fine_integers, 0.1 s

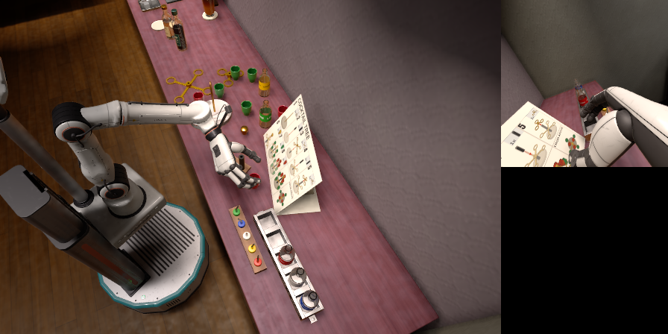R 434 -434 208, 46 -65 -61, -82 -58 0, 75, tips 21 18 177, 34 115 178, 9 115 178, -14 57 94, -31 55 84. Base. Camera -49 -840 1235, 40 35 -85, 65 -76 -1
43406,-43397,20801,22244,-11472,10946,7541,2088,1819,17665,3364,11471,17783,882,11509,17796,-1383,5706,9374,-3060,5547,8433,0,0,0

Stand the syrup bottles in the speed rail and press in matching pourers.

47689,-39897,20934,23166,-10509,11325,7568,2100,1795,17665,3361,11489,17784,878,11522,17797,-1389,5700,9382,-3033,5550,8438,-7,-16,0
